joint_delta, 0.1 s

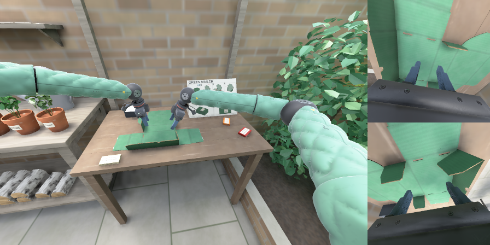R joints 85 38 -88 97 -82 64 -34, 827 -40 907, 4 46 -89, -100 1 -4, 86. L joints 111 33 -122 95 -71 59 -38, 847 119 919, 6 -16 -98, 100 0 6, 42. Torso joints 603. Base. Head -9 34. Camera 153 -13 1380, 81 -12 -57, -15 -99 0

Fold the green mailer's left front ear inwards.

R491468502439529496465507 L532570481583467471515486 T501 B500500500 E500500
